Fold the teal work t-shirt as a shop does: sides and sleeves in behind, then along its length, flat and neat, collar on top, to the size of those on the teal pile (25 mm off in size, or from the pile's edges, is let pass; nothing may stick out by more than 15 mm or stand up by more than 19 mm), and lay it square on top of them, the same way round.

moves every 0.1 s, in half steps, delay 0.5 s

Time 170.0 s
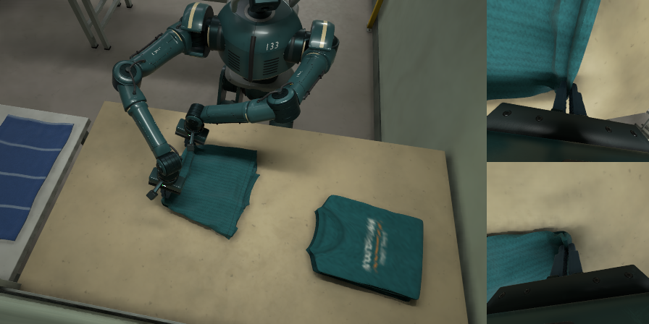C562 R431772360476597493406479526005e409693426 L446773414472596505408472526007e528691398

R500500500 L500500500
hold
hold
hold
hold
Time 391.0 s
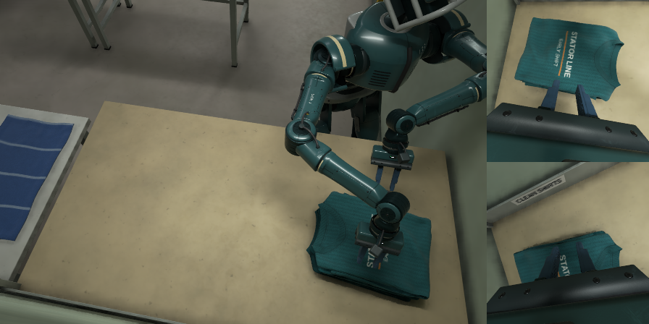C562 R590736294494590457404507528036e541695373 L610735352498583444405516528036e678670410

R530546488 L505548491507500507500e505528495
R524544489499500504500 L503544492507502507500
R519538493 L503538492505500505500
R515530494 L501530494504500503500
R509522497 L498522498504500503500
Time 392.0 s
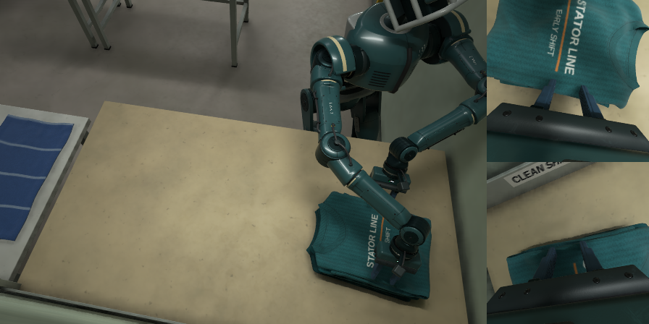C562 R607758287488590458404500529045e565704368 L613758347488588454404501528045e682685406

R500516500 L500514500
R500510500 L500510500
hold
hold
hold
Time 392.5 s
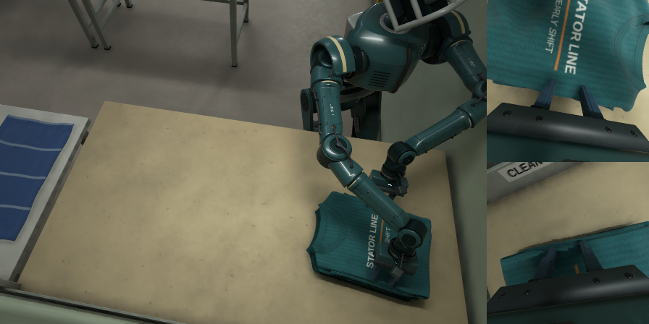C562 R607762287488590458404501529045e566706368 L613763347487588455404500528045e681688406

R500496500 L500494500
R500488500 L500486500
R500476498 L500476498
R500468498 L500468500
R502462502 L501462506498500498500
R505460509 L502460510497500493500
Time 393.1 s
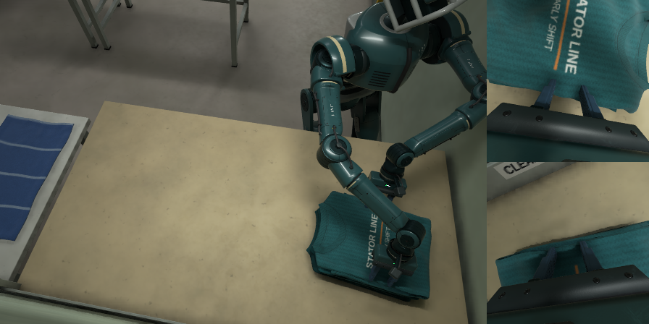C562 R607764287488590458404501528045e566707368 L613765347487588455404500528045e681690406

R510460514500500498500 L504460517497500491500
R515464519499500496500 L505464523497500491500
R519468521499500496500 L508468526497500491500
R521470523501500496500 L512470526499500492500
R522476526501500496500 L514474526499500492500
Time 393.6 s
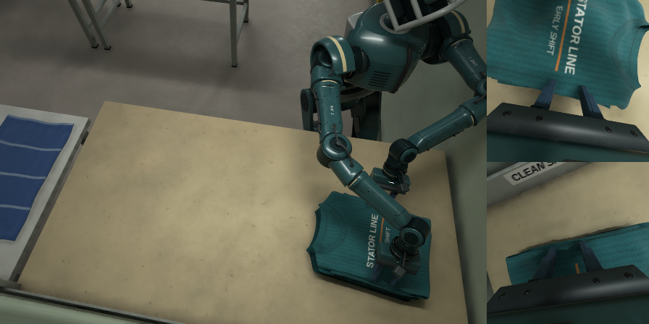C562 R607758287488590458404500528045e565704368 L613758347488588455404501528045e682686406

R520482525 L512478524499500494500
R515488519498500498500 L511486518499500494500
R510492514 L508492511
R505498507 L505498507
Le497490504
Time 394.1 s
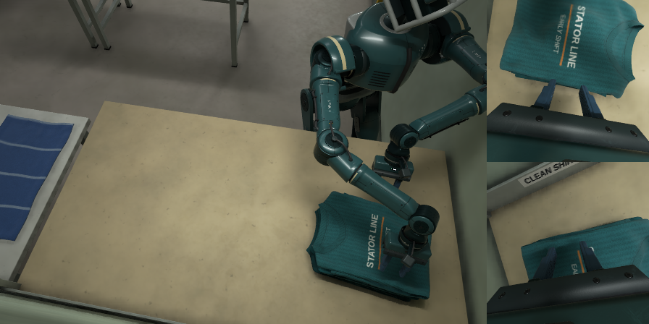C562 R612748292491590457404504528045e562700368 L615749354495588453404509528045e683677408

hold
hold
hold
L500500500
R498498502500500500540 L498498502498500500540
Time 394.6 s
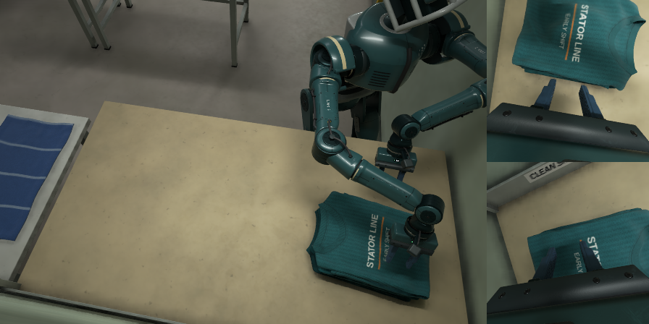C562 R615745297492590456404505528045e560698368 L617745358498588452405513528045e685673410

R493494507500500500540 L493494503498500500540
R484488510500500500540e475488502 L489490508498500500540e496496501
R478482515498500498540 L484486512496500499540e488490502
R471478518498500498540 L479482515494500497540
R466474521500500498535 L475478516494502497532
R464474525500500498500 L473476518494502499500
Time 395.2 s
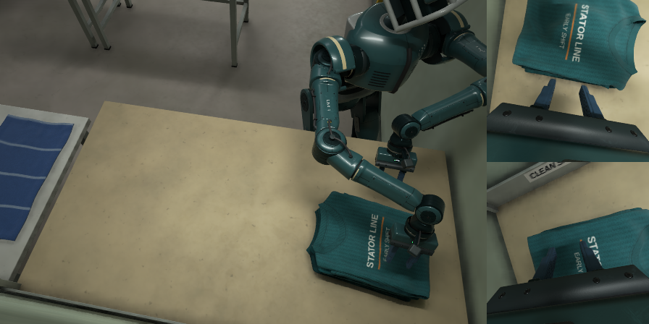C562 R615745297492590457404505528048e560698368 L617745358498587451405514528051e684671410

R464472525 L473476518494502499500
R464472525498500498500 L473476518494500499500
R464472523 L473476518492500499500
R464474523 L473476518492502499500
R464472523498500498500 L475478518494502499500
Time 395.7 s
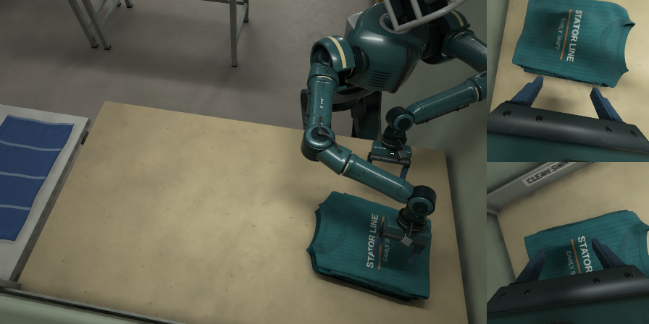C562 R609740302493589456404507528093e551696370 L613741361499585448405516528096e681668411

R466474523 L475478516494500499500
R468478521 L477480517496500499500
R475482516 L482484511496500499500
R482486511 L487488508
R491492507500500498500 L493492505498500500500
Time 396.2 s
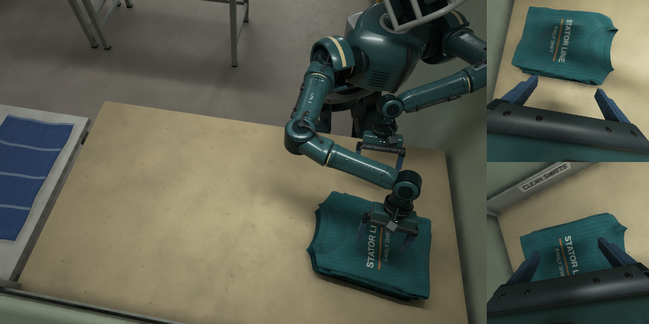C562 R599732308495589455404509528110e538693374 L605734366499582443406519528110e675664413

R496496501
R500500500500500500500
hold
hold
R491500507 L499500504
